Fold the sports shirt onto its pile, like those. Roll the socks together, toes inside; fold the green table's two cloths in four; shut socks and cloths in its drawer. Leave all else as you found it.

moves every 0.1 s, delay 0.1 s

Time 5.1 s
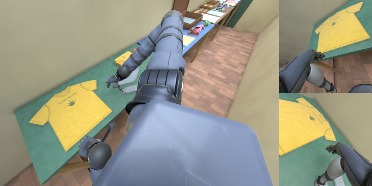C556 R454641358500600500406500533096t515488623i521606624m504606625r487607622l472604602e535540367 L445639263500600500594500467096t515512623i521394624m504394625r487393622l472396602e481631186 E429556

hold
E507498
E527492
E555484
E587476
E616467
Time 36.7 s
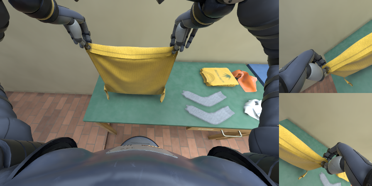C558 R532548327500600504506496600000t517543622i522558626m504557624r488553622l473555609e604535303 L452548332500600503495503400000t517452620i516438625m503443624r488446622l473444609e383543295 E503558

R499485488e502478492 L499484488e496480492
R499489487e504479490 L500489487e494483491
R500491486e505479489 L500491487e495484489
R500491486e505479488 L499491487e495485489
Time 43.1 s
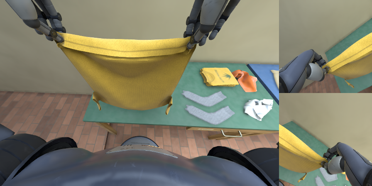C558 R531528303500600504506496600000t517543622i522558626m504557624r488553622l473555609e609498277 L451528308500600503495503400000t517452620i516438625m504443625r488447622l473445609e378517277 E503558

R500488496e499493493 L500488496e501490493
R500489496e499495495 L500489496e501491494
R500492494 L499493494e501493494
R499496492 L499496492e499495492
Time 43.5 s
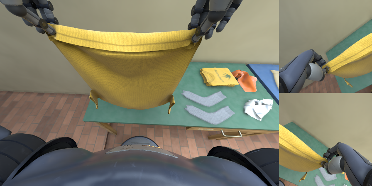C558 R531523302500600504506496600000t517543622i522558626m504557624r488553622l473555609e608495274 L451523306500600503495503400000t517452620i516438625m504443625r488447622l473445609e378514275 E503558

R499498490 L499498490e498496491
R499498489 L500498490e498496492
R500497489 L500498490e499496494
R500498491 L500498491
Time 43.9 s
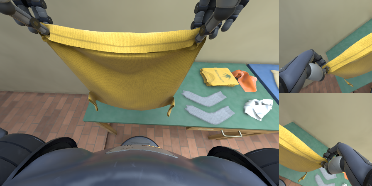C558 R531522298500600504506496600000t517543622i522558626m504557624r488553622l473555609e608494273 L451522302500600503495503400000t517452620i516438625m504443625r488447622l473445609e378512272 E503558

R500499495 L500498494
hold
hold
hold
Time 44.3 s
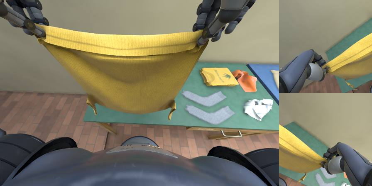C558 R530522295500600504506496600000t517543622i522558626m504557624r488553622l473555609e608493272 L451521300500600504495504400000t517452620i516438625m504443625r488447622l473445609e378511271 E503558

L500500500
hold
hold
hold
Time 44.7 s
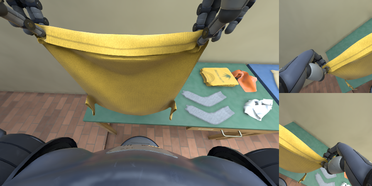C558 R530522295500600504506496600000t517543622i522558626m504557624r488553622l473555609e608493272 L451521300500600503495503400000t517452620i516438625m504443625r488447622l473445609e378511271 E503558

hold
hold
hold
hold
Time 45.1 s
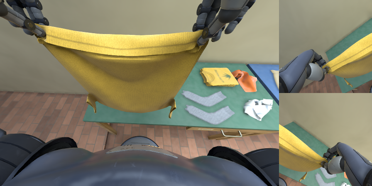C558 R530522295500600504506496600000t517543622i522558626m504557624r488553622l473555609e608493272 L451522300500600503495503400000t517452620i516438625m504443625r488447622l473445609e378511271 E503558

R500505501 L500505501
R500510502 L500511502
R501513503 L500513503
R500513503 L500513503
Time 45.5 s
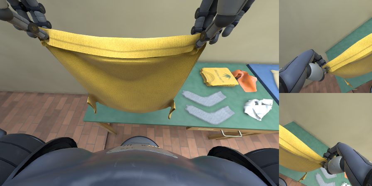C558 R530524296500600504506496600000t517543622i522558626m504557624r488553622l473555609e608494272 L451524300500600503495503400000t517452620i516438625m504443625r488447622l473445609e377512271 E503558

R500513503 L500513503
R500513502 L500513503
R501513502 L500513503
R501513504 L500513504
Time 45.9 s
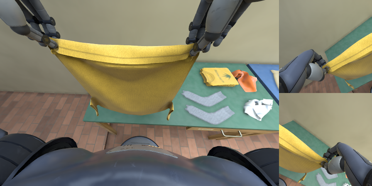C558 R531529297500600504506496600000t517543622i522558626m504557624r488553622l473555609e609496274 L451529302500600503495503400000t517452620i516438625m504443625r488447622l473445609e376515271 E503558

R501512510 L501512509
R501512517 L501513516
R501513520 L501513520
R501513521 L501513521
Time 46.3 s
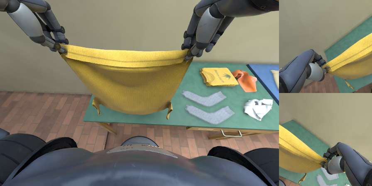C558 R531535301500600504506496600000t517543622i522558626m504557624r488553622l473555609e610499277 L451535306500600503495503400000t517452620i516438625m504443625r488447622l473445609e375518272 E503558

R501513520 L501512520
R501512519 L501512519
R501512519 L501513519e500504503
R502512519 L501513519
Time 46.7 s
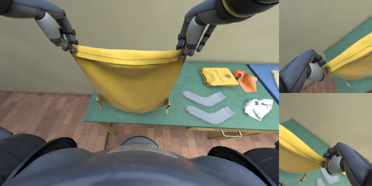C558 R531540310500600503506497600000t517543622i522558626m504557624r488553622l473555609e610503280 L451540314500600503495503400000t517452620i516438625m504443625r488447622l473445609e375521275 E503558

R502513520e502508505 L501512519
R501513520e501507505 L502513520
R501517521 L502517522
R501520523 L501521523
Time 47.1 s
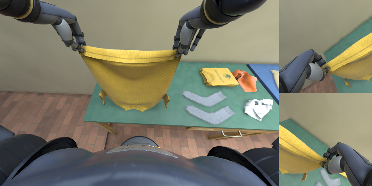C558 R532546318500600503506497600000t517543622i522558626m504557624r488553622l473555609e611507283 L452546323500600503495503400000t517452620i516438625m504443625r488447622l473445609e375523277 E503558

R501523525 L501522524
R501523525 L501522525
R502522524 L501522525i504525490
R502522524 L501523524
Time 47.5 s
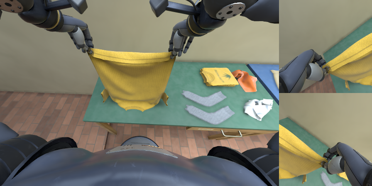C558 R532555328500600503506497600000t517543622i522558626m504557624r488553622l473555609e611513288 L452555333500600503495503400000t517452620i516438625m504443625r488447622l473445609e376527281 E503558

R501522524 L502522523
R502523524e498511508 L502522524t503473484
R502522524e498510507 L501522524
R502522524e498512508 L501523524
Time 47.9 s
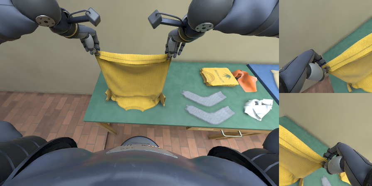C558 R533565339501600503505497600000t517543622i522558626m504557624r488553622l473555609e610518292 L453565344500600503495503400000t517452620i516438625m504443624r488447622l473445609e378531285 E503558

R501522524e497513509 L501523524t503473483m501511495
R501523524e496513509 L501523524
R501523524e496514509 L501522524
R502522524e496513508 L502522524i504526489r500501500
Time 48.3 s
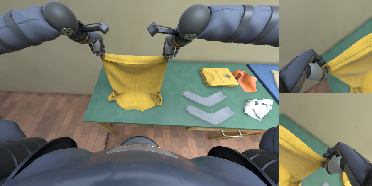C558 R533575350500600503506497600000t517543622i522558626m504557624r488553622l473555609e609524296 L453575354500600503495503400000t518451620i516437626m504444625r488447622l473445609e380534290 E503558

R502522524e495512508 L502522524e508505511
R502522524e494512509 L501523524l500501500e510505511
R501522524e493512509 L501522524t501473483i500527489
R501520523 L501521523
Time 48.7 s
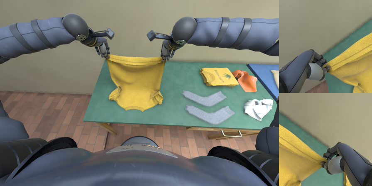C558 R534584360500600503506497600000t517543622i522558626m504557624r488553622l473555609e606529299 L454585364500600503495503400000t520451620i520437626m504449623r488447622l473445609e384537295 E503558

R501513514 L501513514
R501505505 Lt499473483i495528488m500503499r500501500l500501500
R500499499
hold
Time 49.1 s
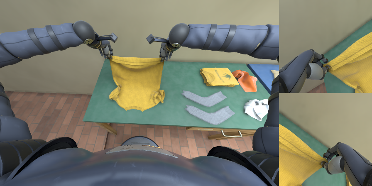C558 R534591366500600503506497600000t517543622i522558626m504557624r488553622l473555609e604532301 L455591371500600503495503400000t522449620i525437627m504453620r488448622l473446609e386539298 E503558

Lt499473483i495529488r500501500l500501500
hold
R500500502 L500500502
L500500502m500502499
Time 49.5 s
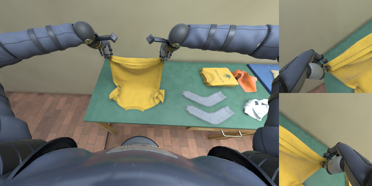C558 R534590366500600504506496600000t517543622i522558626m504557624r488553622l473555609e604532302 L455591371500600503495503400000t521448620i523436627m504454621r488449622l473447609e386539298 E503558

R500500500
hold
Li497531487
hold
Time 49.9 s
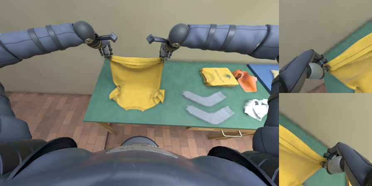C558 R534590367500600504506496600000t517543622i522558626m504557624r488553622l473555609e604532302 L454591371500600503495503400000t520448620i522435627m504454620r488449622l473447609e386539298 E503558

hold
hold
hold
hold
R501509509501500500500 L500509509501500500500
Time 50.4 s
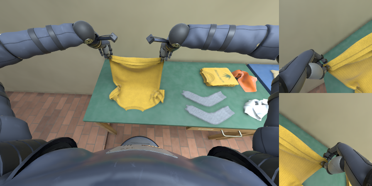C558 R534590367500600504506496600000t517543622i522558626m504557624r488553622l473555609e604532302 L455591371500600503495503400000t520448620i522435627m504454620r488449622l473447609e386539298 E503558

R502518519502500500500 L500518518502500500500
R502523524503500500500 L501523523503500500500
R501522524503500500500 L502522524503500500500
R501522523503500500500 L501522523503500500500
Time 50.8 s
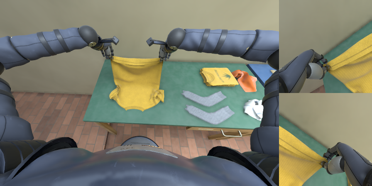C558 R535596373500600506506494600000t517543622i522558626m504557624r488553622l473555609e602536304 L455597377500600506495506400000t520448620i522435627m504454620r488449622l473447609e389542301 E503558

R502521522503500500500e489511508 L501521522504500499500
R502521522504500500500 L501521522504500499500
R501521522504500500500 L501522523503500500500e512508510
R501523522503500500500 L501522523503500500500
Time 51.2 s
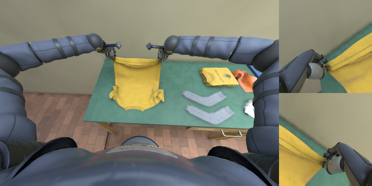C558 R535605383501599510505490599000t517543622i522558626m504557624r488553622l473555609e598542307 L455606388501599510495510401000t520448620i522435627m504454620r488449622l473447609e393547305 E503558

R502522523503500500500 L501521523504500500500
R502521523504500500500 L501522522504500500500
R502521522504500500500 L501521522503499500500
R502521522503500500500e485513506 L500521522503499500500
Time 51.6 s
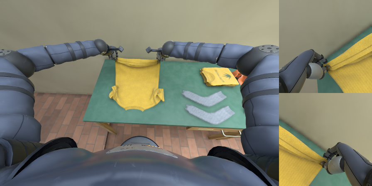C558 R536615393501599515505485599000t517543622i522558626m504557624r488553622l473555609e593548310 L456615398501599514494514401000t520448620i522435627m504454620r488449622l473447609e399552309 E503558

R501522522503500500500 L501521522504500500500
R501522523504500500500 L501522522504500500500
R502522522504500499500 L501522522503500499500
R501518518 L501519519503500499500
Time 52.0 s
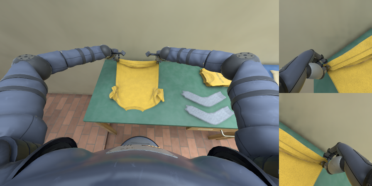C558 R537626403501598519505481598000t517543622i522558626m504557624r488553622l473555609e586556312 L456626407501598519495519402000t520448620i522435627m504454620r488449622l473447609e407559313 E503558

R501517514503500500500 L501517514503500500500
R501516512503500500500 L501515512503500500500
R501515512503501500500 L500515512503500500500
R500515513503500500500 L501516512503500500500
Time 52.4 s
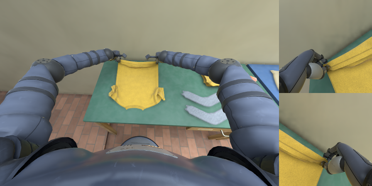C558 R537633410501597522505478597000t517543622i522558626m504557624r488553622l473555609e579563313 L456633414501598522495522403000t520448620i522435627m504454620r488449622l473447609e414565315 E503558

R501516513503500500500 L501516513503500500500
R501516513503500500500 L500516513503500500500
R500515512503500500500 L500515512503499500500
R500512509 L500513509
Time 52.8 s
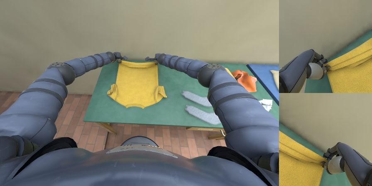C558 R537640416501597526505474596000t517543622i522558626m504557624r488553622l473555609e571569314 L457640420502597526494526404000t520448620i522435627m504454620r488449622l473447609e422570316 E503558

R500510507502500500500 L501510507502500500500
R501509506502500500500 L501509506502500500500
R501509506502500500500 L500508506502500500500
R500509506502500500500 L500508506502500500500
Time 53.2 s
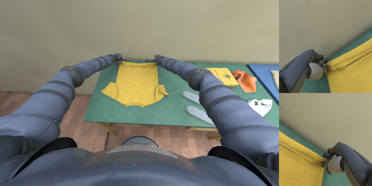C558 R538645419501596529505471596000t517543622i522558626m504557624r488553622l473555609e563574313 L457645423502596528495528404000t520448620i522435627m504454620r488449622l473447609e429575317 E503558

R500508505502501500500e479510498 L500509505502500500500
R500505503
R500501501501500499500 L500501502
R500499500
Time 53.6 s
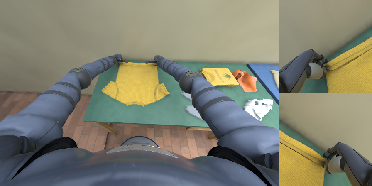C558 R538647421501595531506469595000t517543622i522558626m504557624r488553622l473555609e555578312 L457648425502595530495530405000t520448620i522435627m504454620r488449622l473447609e435577317 E503558

hold
hold
hold
hold
R500500499
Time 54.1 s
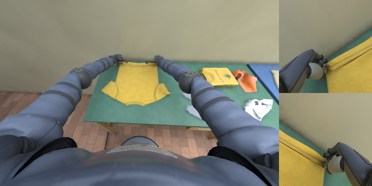C558 R538647421502595531505469595000t517543622i522558626m504557624r488553622l473555609e556578312 L457648426502595531495531405000t520448620i522435627m504454620r488449622l473447609e436577317 E503558

hold
hold
hold
hold
R500499499t500509496i499491497m500497499r500502500l500502500 L500499499t499483490i498525491m500498501r500498500l500498500
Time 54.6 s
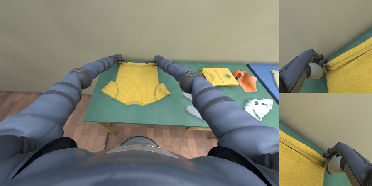C558 R538647421502595531505469595000t517543622i522558626m504557624r488553622l473555609e556577312 L457648426502595531495531405000t520448620i522435627m504454620r488449622l473447609e436577317 E503558

Rt499496500i499500499m500503500r500508500l500507500 L500498499t496505501i498511496m500488504r500491500l500493500
R500499499t498490502i499502500m500504501r500509500l499508500 L500498499t495516504i498506498m500487505l499492500
R500499499t499482502i500511500m500511501r500513500l500512500 Lt494527504i497497498m500480504r500489500l500487500
Rt499487502i500506500m500505501r500505500l500505500 L499499499t495520504i499502499m500490503r500496500l500495500
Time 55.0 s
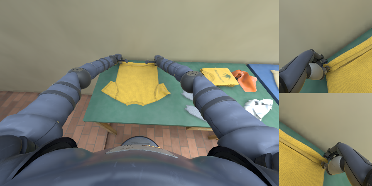C558 R537647421502595531505469595004t516540623i521559625m504559625r488559622l472560609e558577313 L457647425502595531495531405000t519453621i522438626m504446624r488442622l472442609e434577317 E503558

R500499499t500487501i500511500m500510500r500510500l500510500 L500498499t497518501i500491500m500488500r500490500l500491500
R500497499t500498500i500502500m500502500r500502500l500503500 L500497499t499504500i500497500m500498499r500495500l500496500
R502491496t500494500i500506500m500506500r500507500l500508500 L498491496t500506500i500491500m500493499r500490500l500490500e484490501
R504484492t500499500i500501500m500502500r500502500l500503500 L495485493t501500500i500497500m500499500r500497500l500496500
